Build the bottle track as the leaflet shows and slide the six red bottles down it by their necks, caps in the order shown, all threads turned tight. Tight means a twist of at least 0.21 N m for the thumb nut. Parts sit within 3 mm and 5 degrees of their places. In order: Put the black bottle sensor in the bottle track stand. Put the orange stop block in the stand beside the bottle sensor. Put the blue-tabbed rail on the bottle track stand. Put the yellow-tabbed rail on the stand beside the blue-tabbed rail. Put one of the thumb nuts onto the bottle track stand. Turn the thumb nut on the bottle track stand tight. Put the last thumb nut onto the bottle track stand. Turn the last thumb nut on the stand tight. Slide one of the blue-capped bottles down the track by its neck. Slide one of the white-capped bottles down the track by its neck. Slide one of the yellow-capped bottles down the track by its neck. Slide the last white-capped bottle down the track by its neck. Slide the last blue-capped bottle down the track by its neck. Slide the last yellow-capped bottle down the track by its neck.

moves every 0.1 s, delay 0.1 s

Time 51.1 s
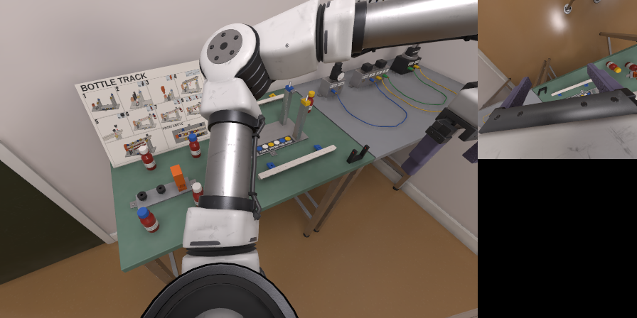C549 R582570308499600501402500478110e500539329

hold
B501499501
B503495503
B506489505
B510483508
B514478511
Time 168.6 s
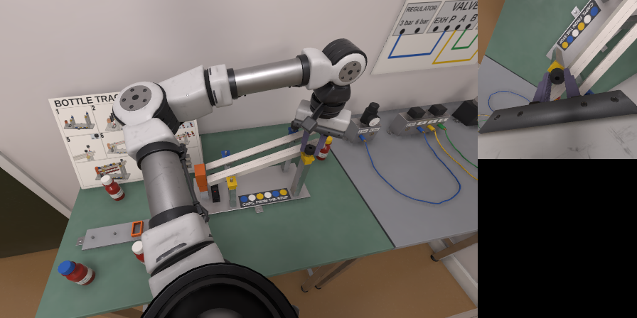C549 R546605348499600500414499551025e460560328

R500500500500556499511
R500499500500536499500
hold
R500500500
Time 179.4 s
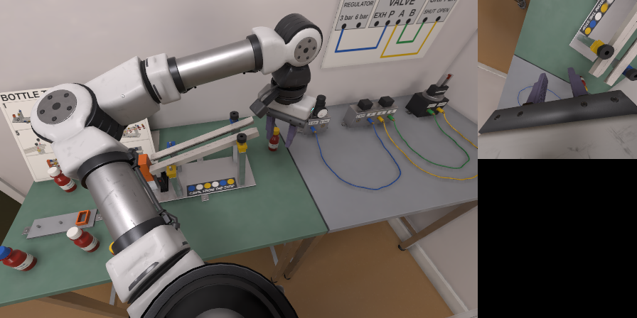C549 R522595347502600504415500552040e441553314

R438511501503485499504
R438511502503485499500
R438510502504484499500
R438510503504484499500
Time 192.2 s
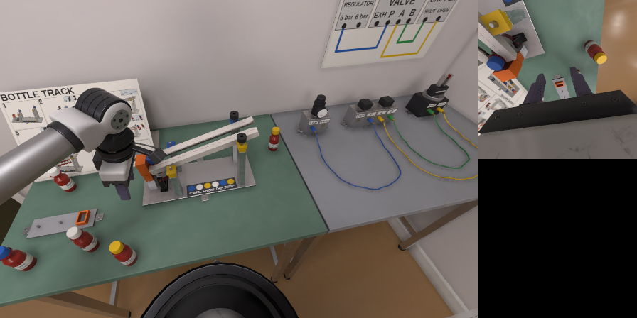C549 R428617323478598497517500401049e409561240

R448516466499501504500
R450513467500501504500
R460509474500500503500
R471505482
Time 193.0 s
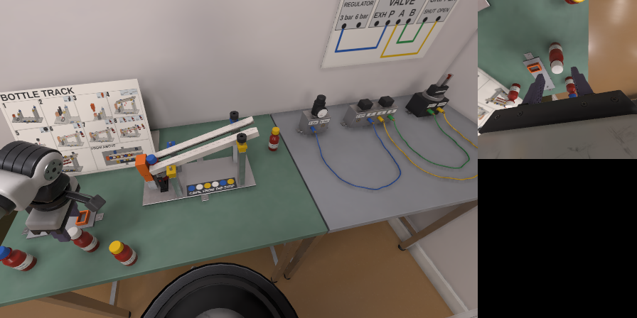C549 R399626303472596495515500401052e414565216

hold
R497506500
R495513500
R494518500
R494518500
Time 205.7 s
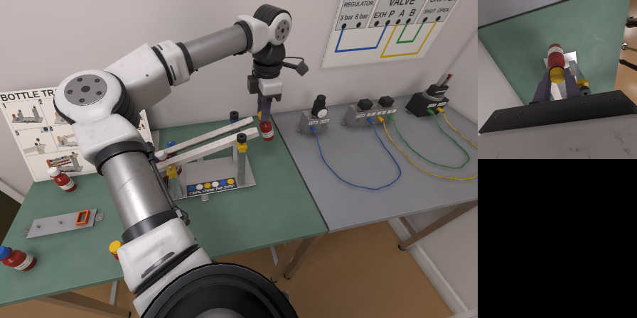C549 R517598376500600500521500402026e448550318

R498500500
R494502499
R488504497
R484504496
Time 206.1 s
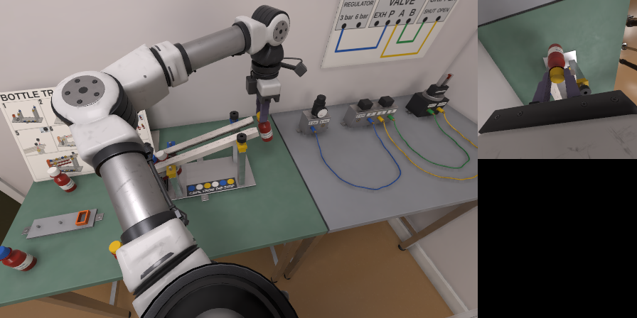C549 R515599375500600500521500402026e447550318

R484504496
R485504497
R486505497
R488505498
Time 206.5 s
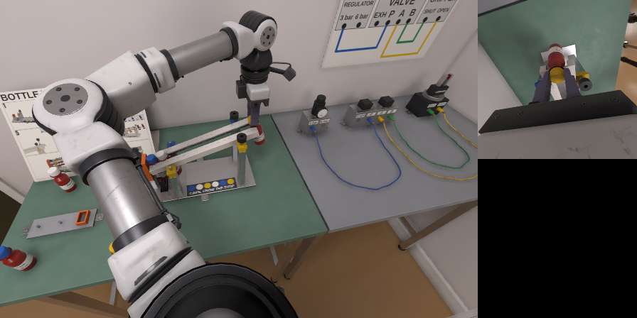C549 R509601374500600500521500402026e442552315

R491505498500500500511
R495504499
hold
hold
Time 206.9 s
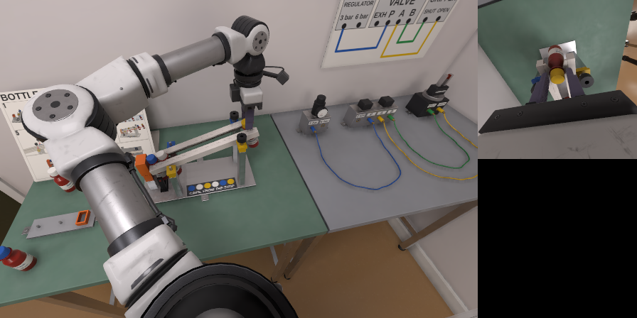C549 R505603373500600500521500402037e440553313

hold
hold
hold
hold
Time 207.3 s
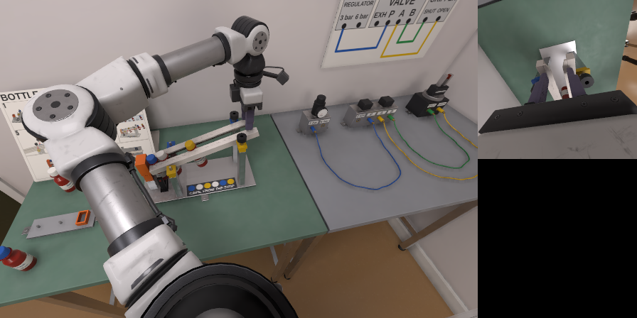C549 R505603373500600500521500402037e440553313

hold
hold
R500490500
R498482499
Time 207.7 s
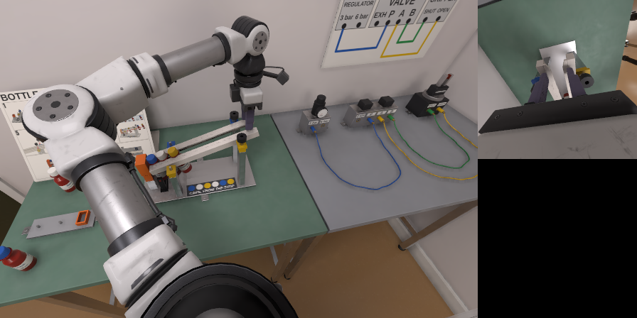C549 R505603373500600500521500402037e440553313

R491482498
R480489497
R464494494
R452497492
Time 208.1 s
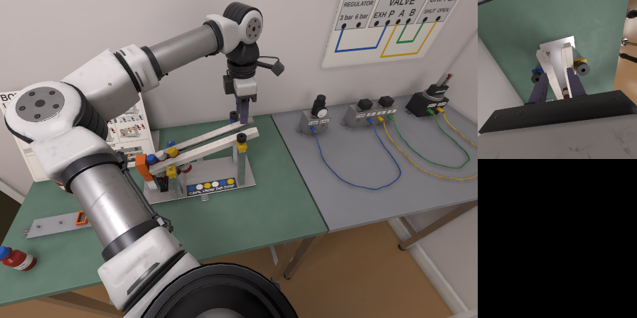C549 R500596372500600500521500402037e438550310

R442501491500500501500
R438504490500500502503
R437506490499500503500
R437507491499501504504
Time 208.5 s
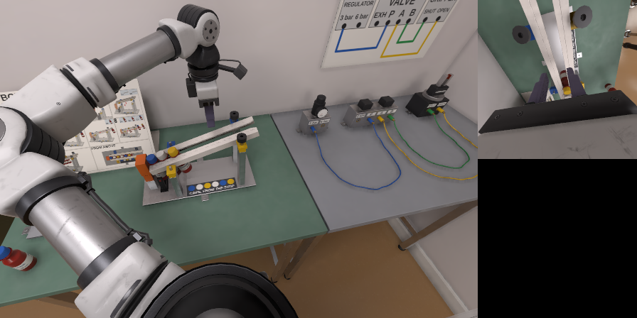C549 R476597368498600500521501402037e427552298

R437509492499501504500
R437511492499501504500
R437513492499501505500
R437514492499501505503
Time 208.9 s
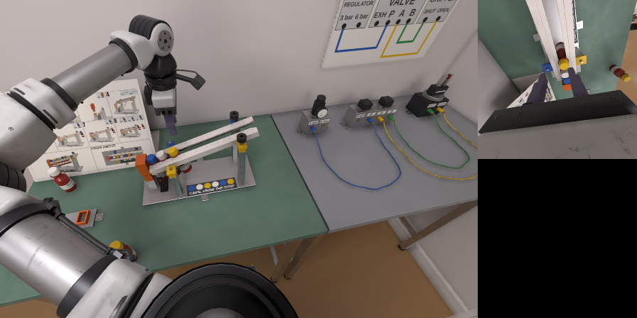C549 R450601364493600499520500402041e418554285

R438516493499501505500
R438517493499500505500
R438518494499501506500
R438519494500501506504e492513485
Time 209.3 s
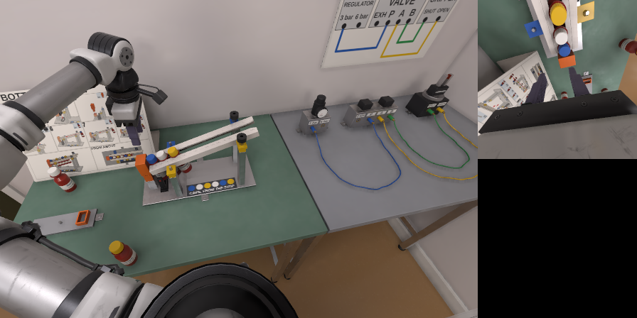C549 R425607361487599497519500402044e414557276

R439519494500501505500e493513487
R439519494499501505500
R439519494499501505500
R439519494500501505503
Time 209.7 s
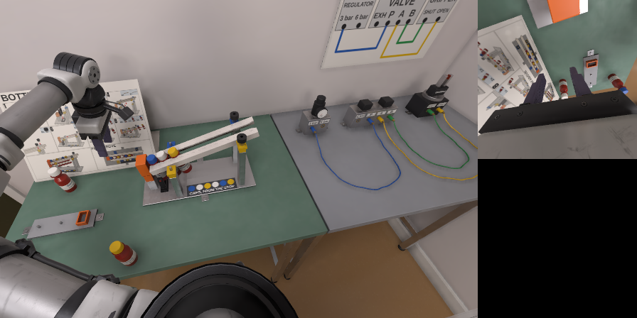C549 R399616358480598496517499401048e411562271

R438517493500501505500
R439515493500501504500
R440514494500500504500
R443512494500500503500
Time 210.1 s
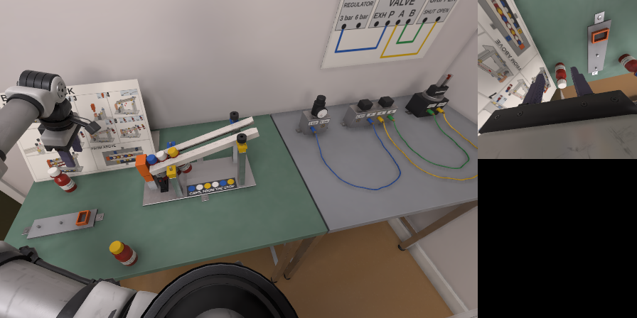C549 R374622355475597496516500401051e410566270

R455509495
R469506497500501502500
R485503500
hold
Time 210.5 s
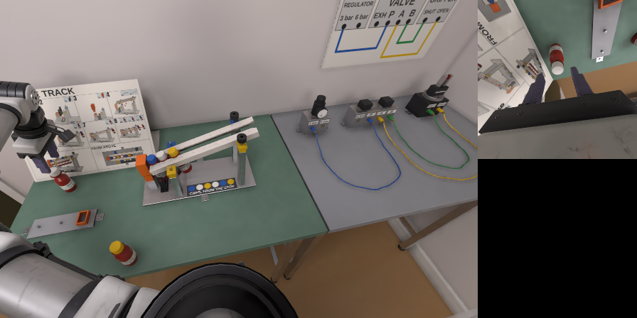C549 R357626353472596495515499401051e411569273

hold
hold
R498506499
R497513498501499500500
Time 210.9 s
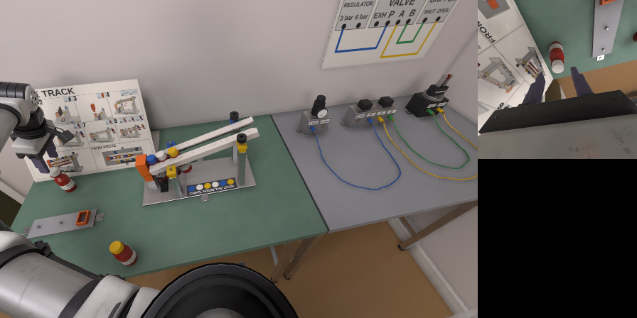C549 R357626353472596495515500401051e411569274

R495517498
R495517499
R496515500
R497513500
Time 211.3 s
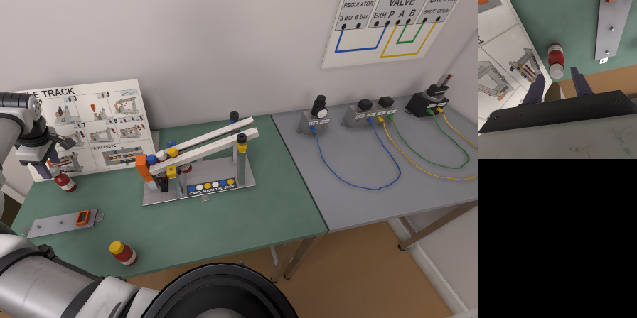C549 R355633352472596496516500401051e411572273

R498507500
hold
R500500500
R500500500500500500466
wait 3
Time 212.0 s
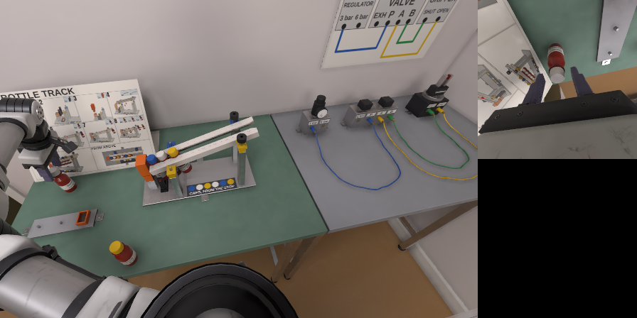C549 R354635352472596496516501401051e411574274

hold
hold
hold
hold
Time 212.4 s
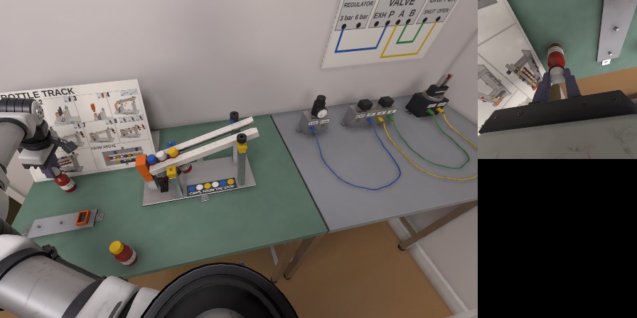C549 R354635352472596496516501401026e411574274

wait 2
R505489501
R513477503500500499500
R527467506500500498500
R541464509500500497500
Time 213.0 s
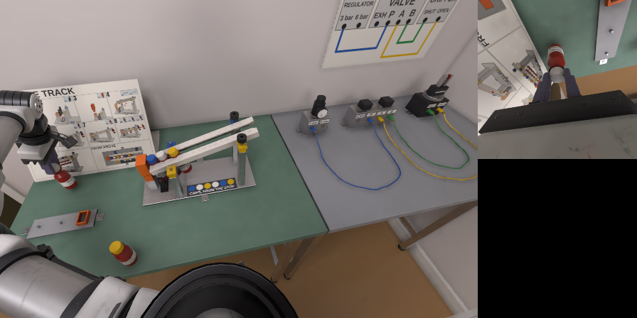C549 R358630353472596496516500401026e411572273

R551462511500499497500
R554462511500499496500e503482499
R556463511501499496500e503484501
R557465511501499495500
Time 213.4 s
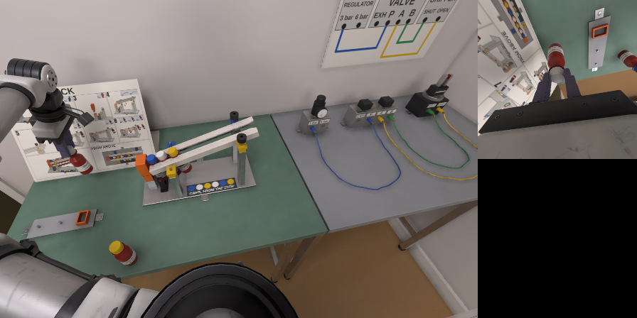C549 R378614357477597496517500401026e411563272

R558465511501499495500
R559466510500499495500
R560468510500499495500
R560469510501499495500
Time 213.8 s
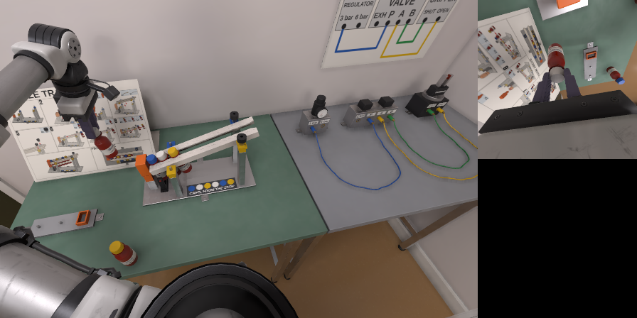C549 R405599362483599497519500402026e414555275

R561470510501499494500
R562470509501499494500
R563472509500499495500
R563474509500500495500
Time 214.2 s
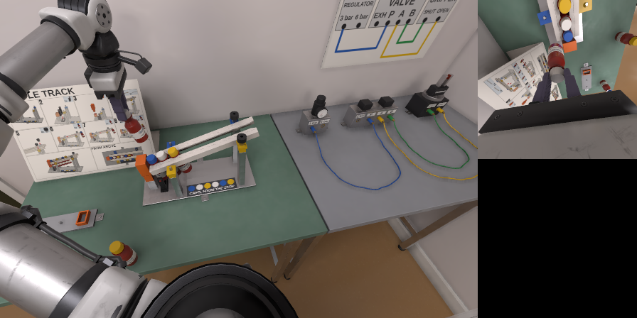C549 R426588365490599499520501402026e417550279

R563476508501500495500
R563477507501499495500
R563479507501499496500
R564481507501499496500
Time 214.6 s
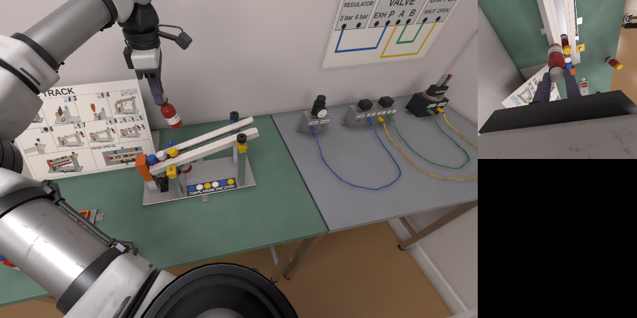C549 R452578369496600499521500402026e423545287

R565484507
R566486506500500497500
R566491506500500498500
R566495505
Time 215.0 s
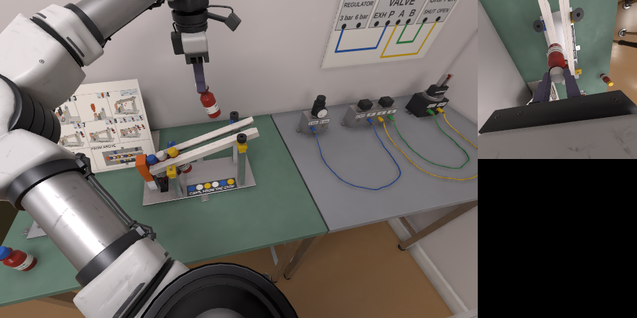C549 R479572372500600500522500402026e432540298

R565502504
R564510504
R558522504
R549533504
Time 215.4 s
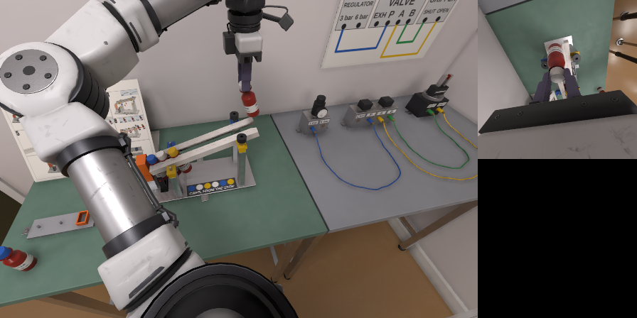C549 R506574374500600500522500402026e445538309

R532544503
R516549503
R503543503
R497532502
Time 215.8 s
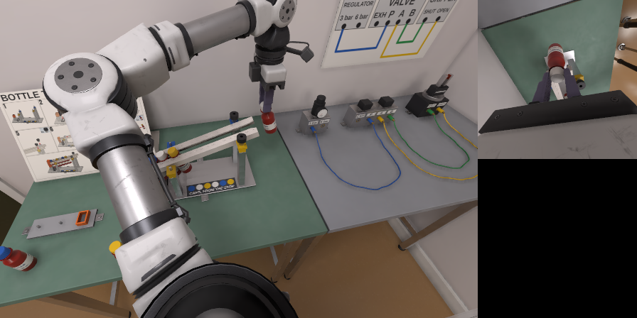C549 R518592375500600500522500402026e450544317

R496517501
hold
hold
hold
hold
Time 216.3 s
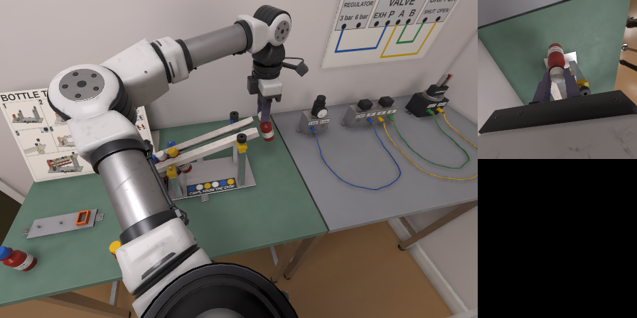C549 R517599376500600500522500402026e448548317

hold
hold
R500499501
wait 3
R494502497
R487504495
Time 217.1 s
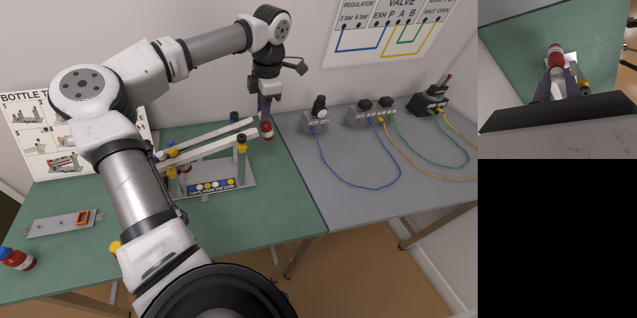C549 R517598376500600500522500402026e448548317

R483505495
R484504496
R485504497
R486505497
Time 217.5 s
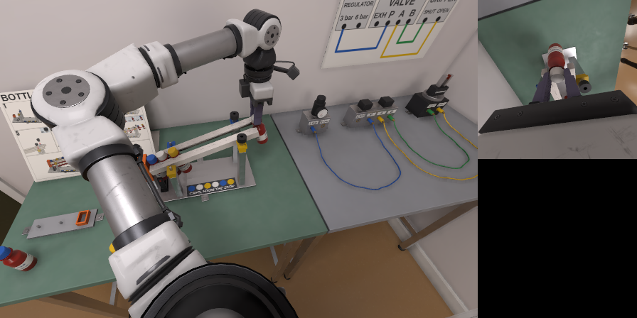C549 R511600374500600501522501402026e444549314

R488505498
R491505498500500500511
R495504499
hold
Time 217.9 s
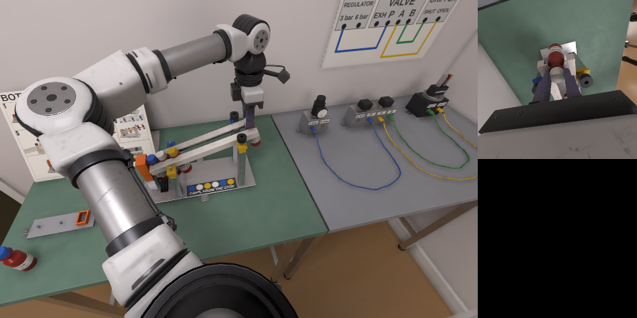C549 R506602373500600501522501402026e440550312

hold
hold
hold
hold
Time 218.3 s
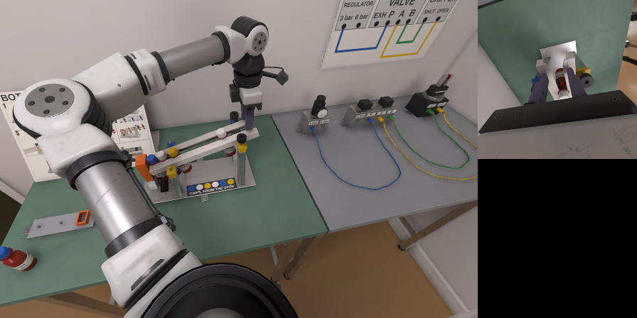C549 R505603373500600501522501402037e440550311

hold
hold
R500490499
R498481499
